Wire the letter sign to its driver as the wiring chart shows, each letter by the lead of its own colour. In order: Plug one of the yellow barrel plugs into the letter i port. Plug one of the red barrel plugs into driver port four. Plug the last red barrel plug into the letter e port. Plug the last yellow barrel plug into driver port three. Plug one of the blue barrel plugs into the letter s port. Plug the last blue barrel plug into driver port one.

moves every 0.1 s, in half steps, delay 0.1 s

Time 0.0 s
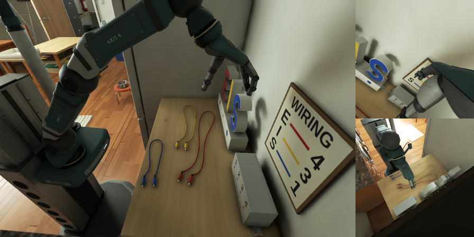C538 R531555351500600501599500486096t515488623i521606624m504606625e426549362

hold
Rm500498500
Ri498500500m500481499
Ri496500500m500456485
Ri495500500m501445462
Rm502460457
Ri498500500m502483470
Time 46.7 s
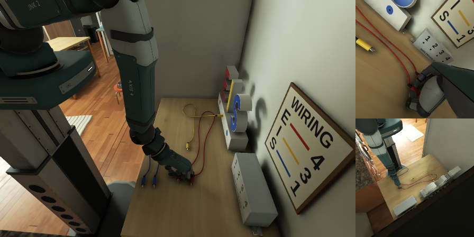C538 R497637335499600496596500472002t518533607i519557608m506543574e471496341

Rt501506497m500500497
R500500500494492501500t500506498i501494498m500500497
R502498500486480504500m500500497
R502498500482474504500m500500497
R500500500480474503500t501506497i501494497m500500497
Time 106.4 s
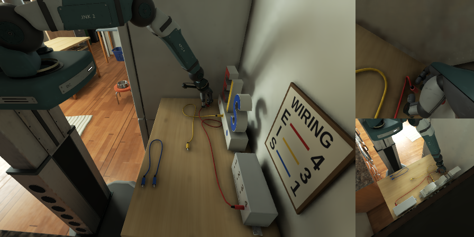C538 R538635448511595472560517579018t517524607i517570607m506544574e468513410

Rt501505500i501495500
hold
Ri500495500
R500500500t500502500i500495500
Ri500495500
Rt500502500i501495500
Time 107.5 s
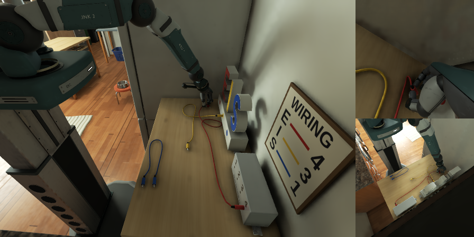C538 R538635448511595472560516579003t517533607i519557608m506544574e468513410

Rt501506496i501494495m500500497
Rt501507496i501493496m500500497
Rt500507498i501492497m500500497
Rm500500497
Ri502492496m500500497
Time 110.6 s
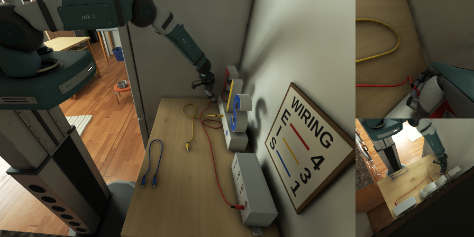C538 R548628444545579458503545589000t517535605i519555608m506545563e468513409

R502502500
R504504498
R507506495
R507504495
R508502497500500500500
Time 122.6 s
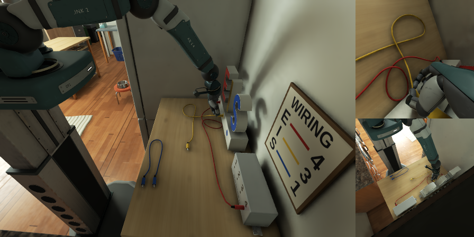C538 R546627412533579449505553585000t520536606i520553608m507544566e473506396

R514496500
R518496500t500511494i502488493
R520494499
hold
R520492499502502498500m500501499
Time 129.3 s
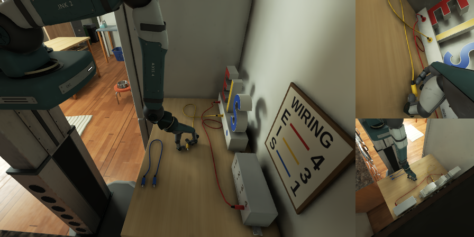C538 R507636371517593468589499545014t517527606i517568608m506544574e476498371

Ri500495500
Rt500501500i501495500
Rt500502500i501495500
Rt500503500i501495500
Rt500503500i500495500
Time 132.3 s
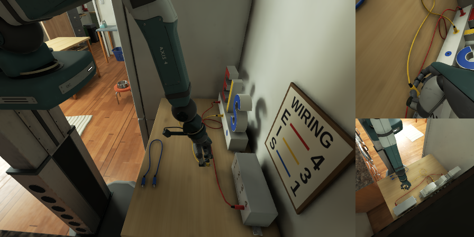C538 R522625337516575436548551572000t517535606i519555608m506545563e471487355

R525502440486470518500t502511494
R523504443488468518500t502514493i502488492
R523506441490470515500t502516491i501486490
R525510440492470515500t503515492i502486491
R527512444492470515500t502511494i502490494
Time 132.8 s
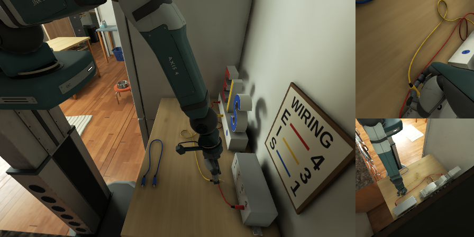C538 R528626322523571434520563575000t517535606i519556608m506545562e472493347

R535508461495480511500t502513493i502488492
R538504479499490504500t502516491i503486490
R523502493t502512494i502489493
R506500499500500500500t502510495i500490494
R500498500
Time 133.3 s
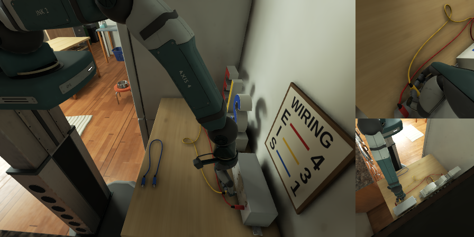C538 R536628314527571435502567574000t517535606i519556608m506545562e473501343

hold
R502500500
R508504499
R512508500
R512506500
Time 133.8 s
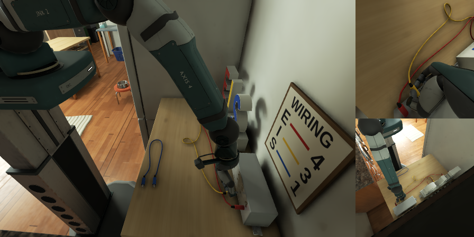C538 R537628313527571435503567574000t518535606i519556608m506545562e473502343

R510502499
R510498499
R508498499
R506496501500498498500t501512494i502488493
R504496501t502514493i503487491
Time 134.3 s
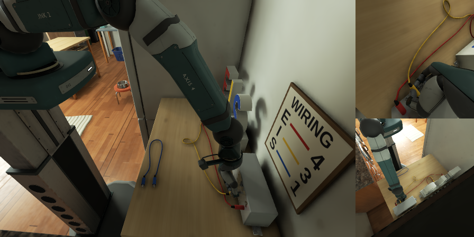C538 R540629313527571435502567574000t518535606i519555608m506545562e474504343

R504494501500498498500t502516491i503485489
R504492501498498496500t502519489i503483488
R508494499t502520488i504481487
R512494498t502521487i505481485
R510494499500500500500i505480485
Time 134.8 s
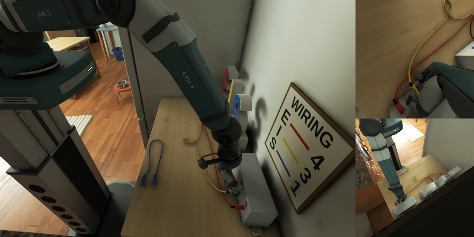C538 R540628314529570435502568574000t519535606i519556608m506545562e474503344

hold
hold
R510492499t502522486i505479484
R510490499t502523485i505478482
R514490500
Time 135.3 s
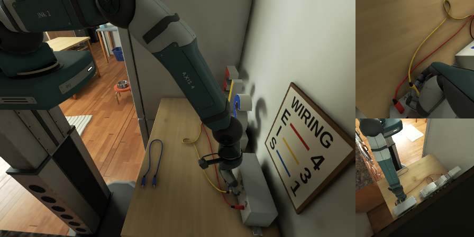C538 R540628314529570435502567574000t519536606i519556608m506545562e474503344

R520490499t502523484
R520490499
R522490497
R522490497
R522490497
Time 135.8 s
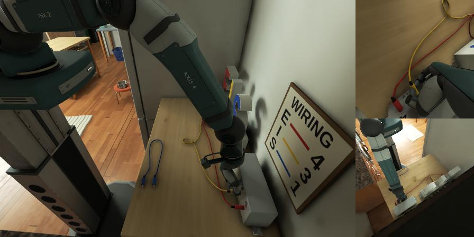C538 R541628314529571435502567574000t521536606i519556608m506545562e474504344

hold
hold
R518492498
R518490498
hold
hold
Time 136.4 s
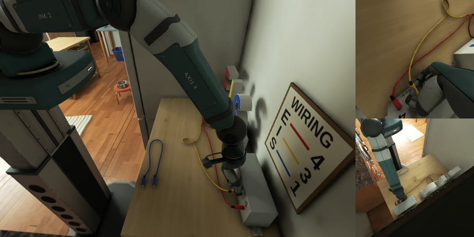C538 R542627314529571435502567574000t521536606i519556608m506545562e474505344

R512492498
R506496499
R502498500
R496500501
hold
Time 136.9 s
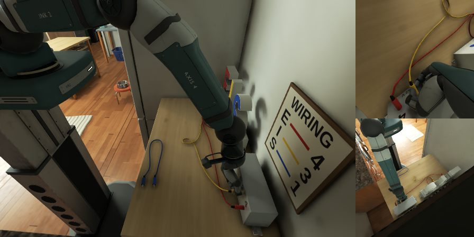C538 R542627314529570435502567574000t521536606i519556608m506545562e474504344

hold
Rt501518488i504482487
Rt500507497i501493497
Rt500499500i500501500
Rt500497500i500503500
Rt501495501i500505499
Rt499491500i499510499m500499505
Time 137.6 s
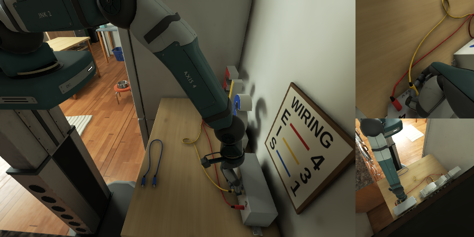C538 R542627314529570435502567574002t520534606i519557609m506545562e474504344

Rt498493500i499508500m500499506
Rt498498499i499504500m500500506
Rm500500506
Rt499502500m500500506
R496496502
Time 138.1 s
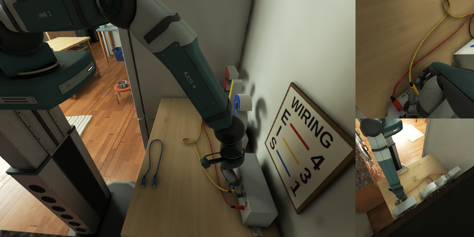C538 R542628314529570435503567574013t518527606i518566608m506544570e474504344

R482480516500500498500
R465466529501504496500m500500501
R455464524503516492500
R451470514504526487500
R447482509506532485500
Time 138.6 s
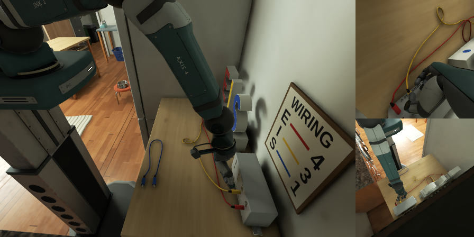C538 R535622318529569434509567574012t517528606i517566608m506544574e472493346

R442492507508534485500
R440496506508532485500
R438500506508532485500
R436504506508532483500
R436504506508530483500
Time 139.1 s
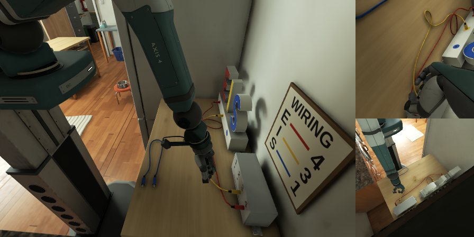C538 R519619320518571432541558571012t517528606i517566608m506544574e467483345

R436504506510530485500
R436506506510532485500
R436506504510530483500
R436506504510530483500
R438506506510530483500
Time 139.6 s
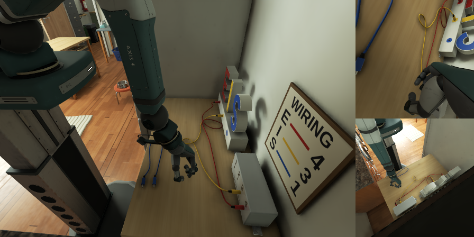C538 R503620322511574434566545560012t517528606i517566608m506544574e465480343

R438508506510530483500
R438510504512530482500
R438510504512530482500
R438512504512528482500
R438514504510528483500
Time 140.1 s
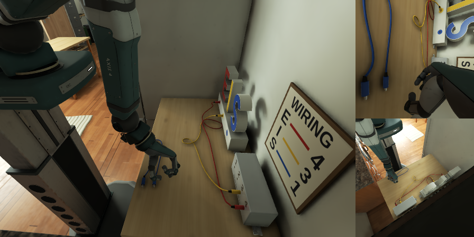C538 R484623324505580440589524539012t517528606i517566608m506544574e465484338

R440518504512528482500
R440522504512530482500
R442524502510528483500
R448522503508524483500
R470514502505516489500
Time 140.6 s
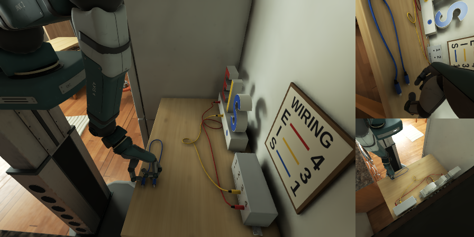C538 R467628326504586448599505515012t517528606i517566608m506544574e467498330

R490504499
hold
R500500500
R502502502
R505514509500496500500
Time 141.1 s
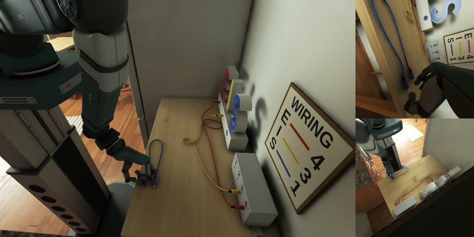C538 R463630326504587450600500508012t517528606i517566608m506544574e467503328

R509526519500492500500
R506528517
R503524508
R500514502500498500500
hold
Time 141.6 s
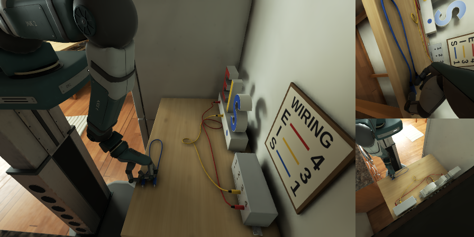C538 R465636329507587450599499512011t517528606i518565607m506544574e469509330

hold
hold
Rt500502500i500498500
Rt500505500i500495500
hold
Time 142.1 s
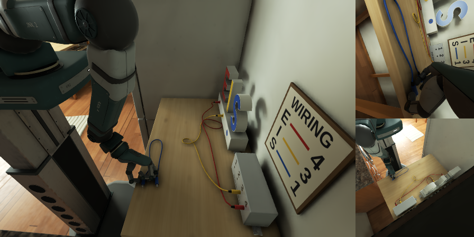C538 R465636329507586450599500512010t517529606i518565607m506544574e469510331

Ri500495500
Ri500495500
Rt500501500
Rt500502500i500495500
Rt500503500i500495500
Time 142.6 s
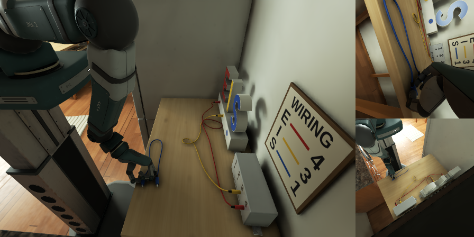C538 R465636329507586450599500512003t517533606i518559608m506544574e469510331

Rt500500499i500499500
Rt501503498i501497498m500500498
Rt501506496i501494496m500500497
R500502500t501507496m500500497
Rt501504498i501496498m500500497
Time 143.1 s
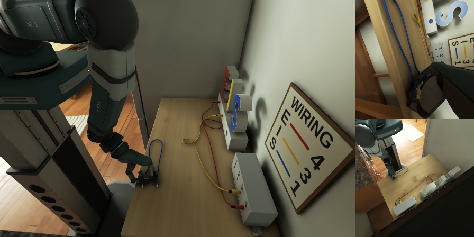C538 R465636329506586450599500512001t517534606i519557607m506544571e469510331

Ri501497498m500500497
Rt501505498i501496498m500500497
Rt501506497i501495497m500500497
Ri501494497m500500497
Rt501508496i501493496m500500497
R500490500t502514492i502487492
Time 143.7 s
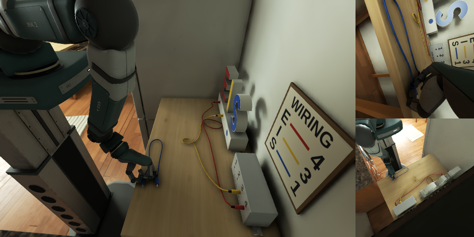C538 R465636329506586450599500512001t517534606i519557607m506544567e469510331

R500476500t503520488i504482488m500501498
R513468508499492504500t503518490i503484490m500501498
R531466522497480508500t502515492i502486492m500501498
R545472533496472513500t501511494i502490495m500501498
R549480538494470515500i502491495
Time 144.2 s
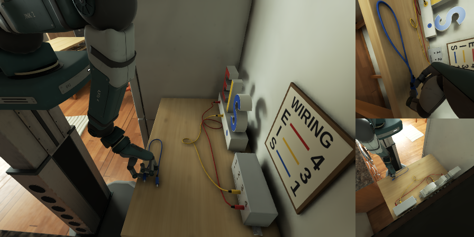C538 R467631331507586450599502517001t518534607i519557607m506545563e470501335

R554484539494468515500t501511494
R554488539494468515500
R556490541492468513500i501490494
R556492543492468513500m500500501
R558494545492468515500i502491495
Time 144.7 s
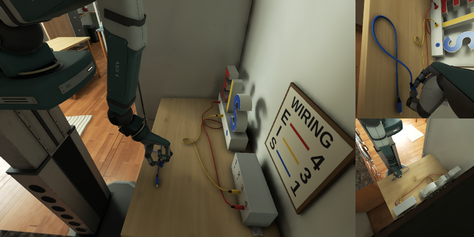C538 R482626342511584446587518547002t517534606i518557608m506546562e471488349

R558496545492468515500i502490495
R559496547492470513500t501512493i502489494
R559498549492470513500t502511494i502490494
R563498548492468515500
R563498548492468515500
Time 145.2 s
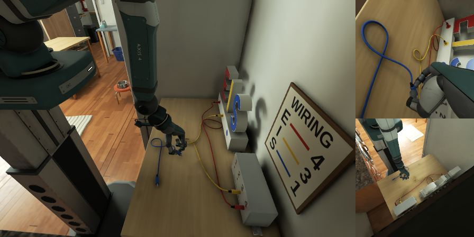C538 R498625353517581443565534568002t517534606i518557608m506546563e471483362

R563498548492470513500t501513493i502488493
R563500550492470513500t502516491i503486491
R565502552492468513500t502518490i501484490
R567502552492468513500t503519488i501483487
R567504552492468513500t504521486i503480485
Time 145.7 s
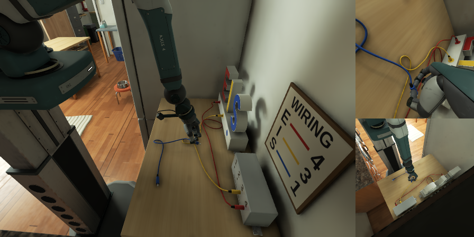C538 R516625366523578442537548580001t517535606i519557608m506546563e471484372

R567506552492470515500i504480485
R567508550492472513500t505522486
R566510546493472511500
R558508531495480509500
R548504514
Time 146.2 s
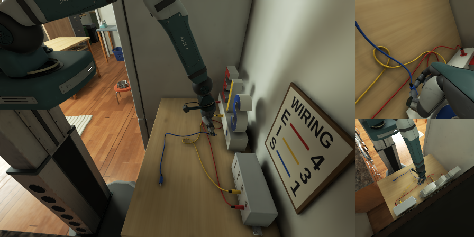C538 R535626380529577443507557582001t518534607i518557608m506546563e474494380

R531502502500498500500
Rt501522484i504482486
Rt500518488i504485490m500500499
Rt499513492i503488493m500500498
Rt498509494i502491495
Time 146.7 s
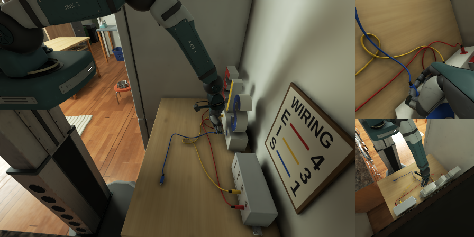C538 R542627381530577444503558581000t520535607i519556607m506546563e476499380

R502502502m500499500
R506508503t499510494m500500501
R508510503
R510506501
R510502499
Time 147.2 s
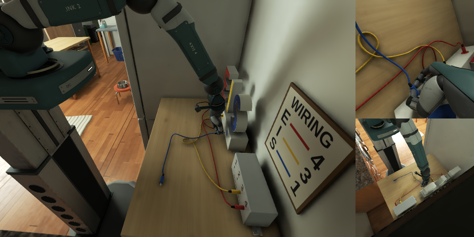C538 R543629382530577444503558581001t518535606i519556608m506545562e476501380

R510500499
R508500499
R508500499i501491494
R510496499500498498500t501512493i502489492
R510492497t501514492i502487491
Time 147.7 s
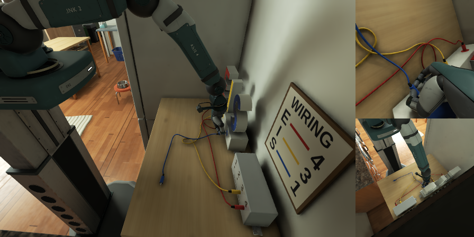C538 R545629382530577443503558581001t518535606i519556608m506546562e476503380

R508490497499498496500t501516491i503485489
R508490497t501518490i504483488
R510492497t502520489i504481486
R512496498500500498500
R514496500t501519489
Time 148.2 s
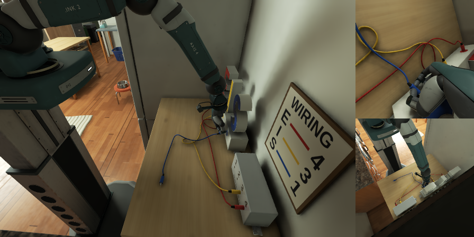C538 R546627381532576444503559581000t519537605i519556607m506546562e476502380

hold
R510498499
hold
hold
R496498501500500500500
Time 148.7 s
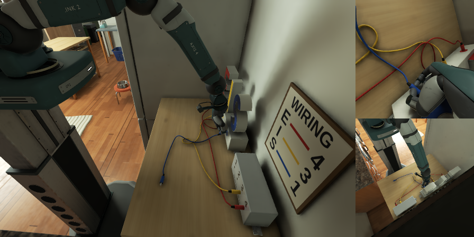C538 R546627381533576444503559581000t520537605i519556607m506546562e476502380

R484498502
R484500502
Rt501515491i504483488
Rt500511494i503486491m500500499
Rt500507497i502490494
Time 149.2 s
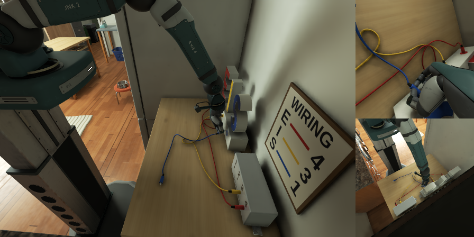C538 R544627381533576444503559581000t518537605i519556608m506546562e476499380

hold
Rm500500501
hold
hold
hold
hold
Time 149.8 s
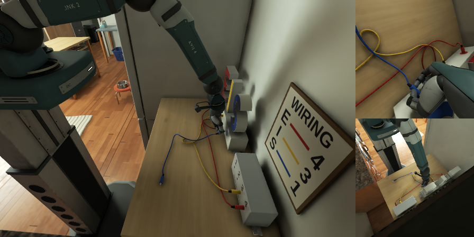C538 R544627381533576444503559581000t518536606i519556608m506546562e476500380

R500500498501506506500
R499504496502514512500
R499506496502518514500
R499504496502516514500
R499502496501510508500
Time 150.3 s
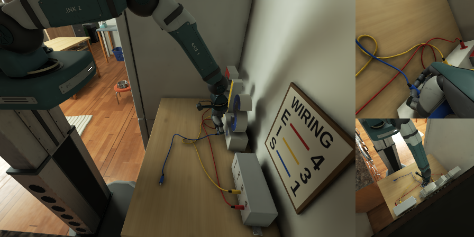C538 R543628380521579442506558581000t518536606i519556608m506546562e476502380

hold
R500500500
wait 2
R504500499
R506500499
R508500499
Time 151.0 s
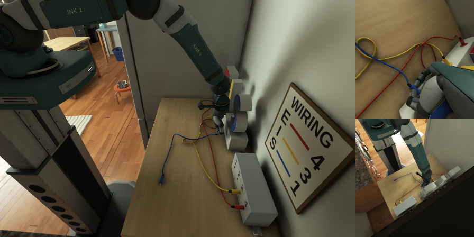C538 R543628380517579442507558581000t518536606i519556608m506546562e477504379

R510500499
R508502499
R506500499
R504496501499494492500
R502494504500488484500t500509496i502489492
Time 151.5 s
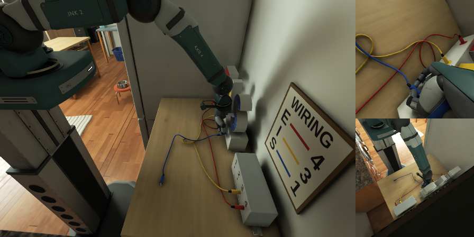C538 R545629380517579442507558581000t518535606i519556608m506546562e477506379

R502494504499486480500t500511495i503487491
R502494504500486482500t500514493i501486489
R505498505499492490500t501517491i500485489
R510496503t502518490i503482486
Rt502520488i504480484
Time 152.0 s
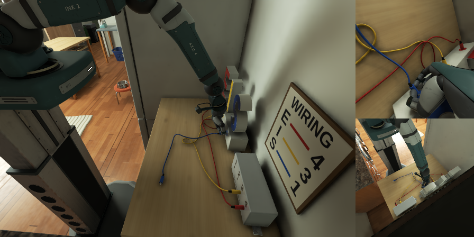C538 R546628381534576444507558581001t518535606i519556608m506546562e476501380

hold
hold
R506494503t502521487i505479482
R507492505t502522486i505478481
R511490505
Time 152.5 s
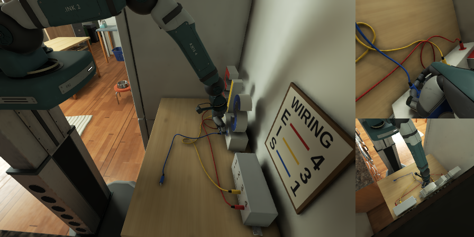C538 R546628381534576444507558581000t518536606i519556608m506546562e476501380

R516490502
R516490502
R516490502
R516490502
R516490502
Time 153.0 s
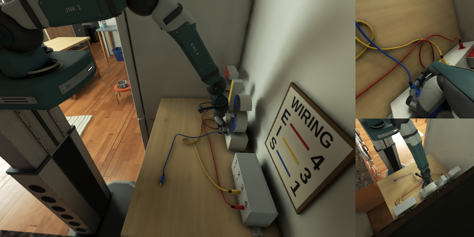C538 R548627381533576444506558581000t519536606i519556608m506546562e476502380

Rt502523483i505478482
R516490502
hold
hold
R510492501
R506496501
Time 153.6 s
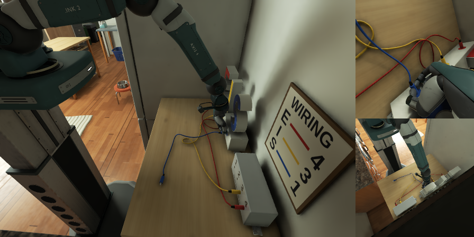C538 R548627381534576444506558581000t520536606i519556608m506546562e476502380

R500498502
R496500501500500498500
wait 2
Rt501518488i504482487
Rt500507497i501493497
Rt500499500i500501500
